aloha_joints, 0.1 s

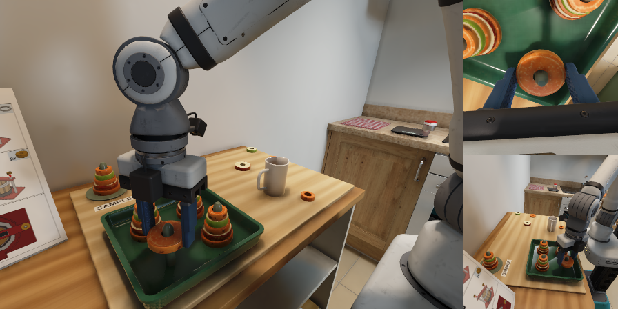R joints -50 21 104 0 55 110, 382 385 79, -1 0 -100, -87 -49 1, 59. Torso joints 457. Base. Camera 120 501 306, 69 -63 -34, -66 -75 4
[-0.874, 0.370, 1.818, 0.002, 0.960, 1.927, 0.53, 0.457, 0.000, 0.000, 0.000]

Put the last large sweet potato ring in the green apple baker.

[-0.874, 0.406, 1.848, 0.002, 0.894, 1.926, 0.51, 0.457, 0.000, 0.000, 0.000]
